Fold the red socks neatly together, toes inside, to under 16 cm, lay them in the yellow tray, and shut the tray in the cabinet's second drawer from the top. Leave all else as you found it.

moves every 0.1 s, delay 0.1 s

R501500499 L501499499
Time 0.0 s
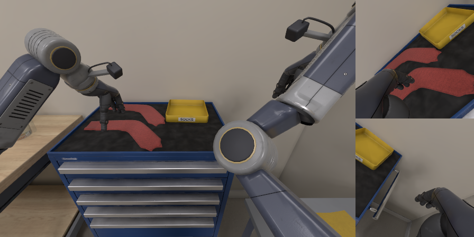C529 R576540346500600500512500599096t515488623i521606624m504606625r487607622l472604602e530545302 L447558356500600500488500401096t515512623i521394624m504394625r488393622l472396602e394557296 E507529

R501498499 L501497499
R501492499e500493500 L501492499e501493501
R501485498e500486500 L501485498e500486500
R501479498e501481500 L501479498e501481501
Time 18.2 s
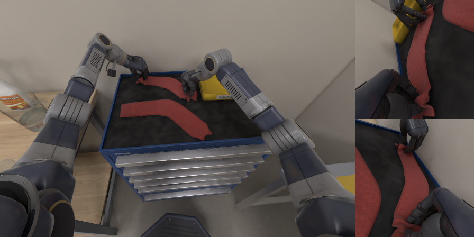C550 R510611382498600503443497582009t515528625i521551626m504553626r488552622l472590609e574586304 L453611411499594535401504486000t515459625i521443625m503449627r488453622l472451609e423576318 E507550

Rt500506500m500495500 Li498521490
Rt500507499 Lm503513492
Rt501512497i499495498m500496498
Rt503528489i498487494m501492495l500499500 Lm502514492
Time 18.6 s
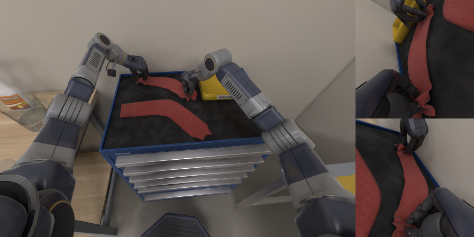C550 R510611382498600503443496582001t515532625i521547625m504548626r488547622l472590609e574587304 L453611411499594535401504486000t517457624i523443625m504451626r488453621l472451609e423576318 E507550

Rt505541479i497479489m501488493l500498501
Rt506543476i497478487m501487492
Ri496478488l500498501 L499504498
R498496503 L502498497
R495488507 L506491496
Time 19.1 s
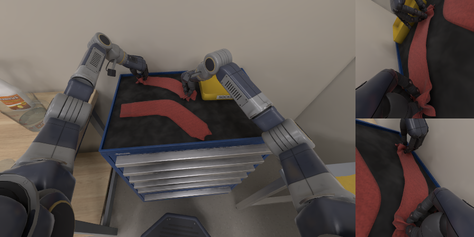C550 R510611382498600503443496582000t515535624i521548625m504547625r488547622l472588610e574587303 L453610411499594535401504486000t517457624i524443625m504452626r488453621l472451609e423576318 E507550

R493482509t506541477l501501500 L508484496t504460475
R493482508 L508480495
R496487504 L505486495
hold
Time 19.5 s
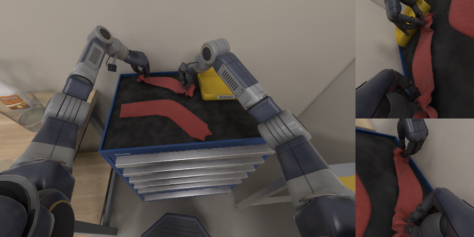C550 R507604386498600502443497582000t515535624i521548625m504546625r488547622l473587610e570581306 L456604409498594534401503486000t518457624i524443625m504452626r488453621l472451609e423575318 E507550

hold
hold
hold
hold
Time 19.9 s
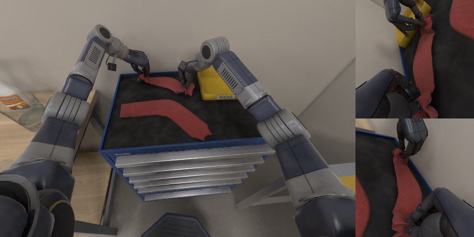C550 R507604386498600503443497582000t515535624i521548625m504546625r488547622l473587610e569580306 L456604409498594534401503486000t518457624i524443625m504453626r488453621l472451609e423575318 E507550

L501499498
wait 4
R505488492500498500500 L504487489496500500500
R510477484500497500500 L507476480493500499500
R513474478500497500500 L509473473492500499500
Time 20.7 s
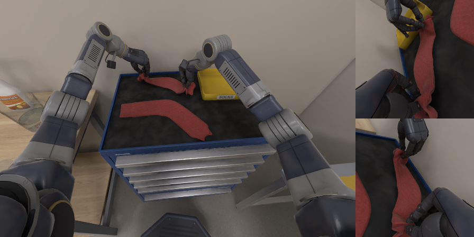C550 R509601384498600503441497581000t515535624i521548625m504546625r488547622l473587610e570580306 L458601407499595531401503486000t518457624i524443625m504453626r488453621l472451609e423574318 E507550

R514478476500497500500e518496495 L510476469491501499500
R515480475500496500500 L511478467491501499500
R515481474500496500500 L510480467491500498500e493499497
R511485472499497500500 L507485466491500498500e491501496
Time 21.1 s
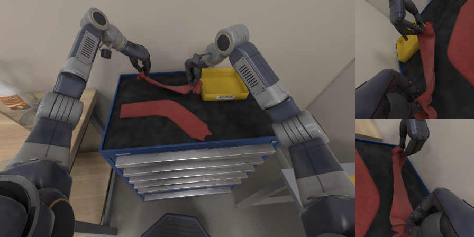C550 R515591374498600503437496578000t515536624i521548625m504546625r488547622l473587610e578579304 L462591393500598519401503486000t518457624i524443625m504453626r488453621l472451609e419573317 E507550

R506491470499497500500 L502489466491501499500e490502494
R499498467499497500500 L497497465492501499500
R494504466500497500500 L493504465492501499500
R491510467500497500500 L491510467494500499500
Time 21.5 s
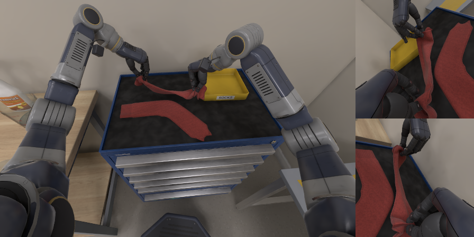C550 R516589361497600503434496575000t515536624i521548625m504546625r488547622l473587610e584582301 L461589378502600506401503486000t518456624i524443625m504453626r488453621l472451609e414576314 E507550

R491514469 L491514470496500499500
R492517473 L492518473
R493519476 L493519477
R494520480e503514491 L495520481499500500500
